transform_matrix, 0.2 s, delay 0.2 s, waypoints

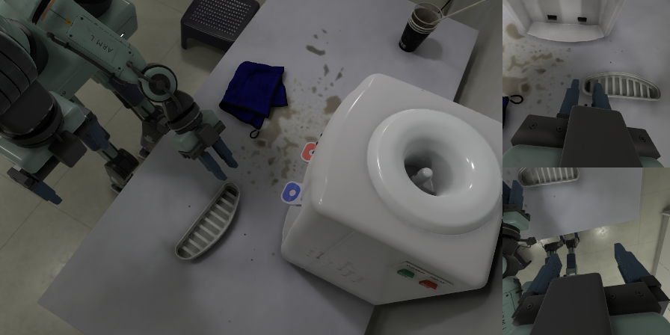R 328 -277 276, 0 0 -100, 0 -100 0, 94. L 474 -88 78, 72 -10 -68, -14 -99 0, 26. Camera 637 -353 794, -15 38 -91, 86 50 7
right matrix: 1.000 -0.001 0.000 0.328 -0.001 -1.000 0.000 -0.277 0.000 0.000 -1.000 0.276; gripper: 0.094
left matrix: 0.675 -0.139 0.724 0.474 -0.094 -0.990 -0.103 -0.088 0.732 0.002 -0.682 0.078; gripper: 0.026

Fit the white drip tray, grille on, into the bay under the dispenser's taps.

right matrix: 1.000 0.000 0.000 0.329 0.000 -1.000 0.000 -0.277 0.000 0.000 -1.000 0.276
left matrix: 0.675 -0.148 0.723 0.489 -0.101 -0.989 -0.108 -0.090 0.731 0.000 -0.682 0.038
